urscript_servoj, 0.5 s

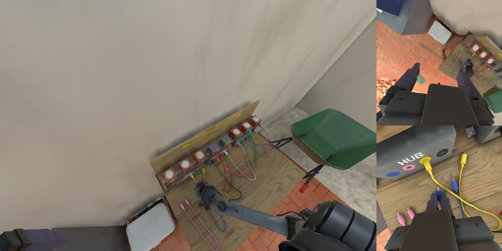R joints -20 23 -32 104 21 -59 33, 332 -212 55, 39 -10 -92, -24 -97 0, 13. L joints 162 43 -120 129 -77 53 -169, 321 210 653, 0 0 -100, 38 -92 0, 94. Torso joints 628. Base. Camera 221 -44 955, 50 -36 -79, -58 -81 0
servoj([-0.3411, 0.3966, -0.5510, 1.8177, 0.3672, -1.0329, 0.5731]) # right
rq_move(221) # right
servoj([2.8320, 0.7433, -2.1000, 2.2570, -1.3426, 0.9196, -2.9463]) # left
rq_move(0) # left
set_torso([0.628])
set_base([0.000, 0.000, 0.0000])

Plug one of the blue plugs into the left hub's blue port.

servoj([-0.1725, 0.3524, -0.7271, 1.8167, 0.4352, -1.1538, 0.4492]) # right
rq_move(255) # right
servoj([2.8313, 0.7436, -2.0983, 2.2590, -1.3408, 0.9199, -2.9427]) # left
set_base([0.000, 0.000, 0.0005])
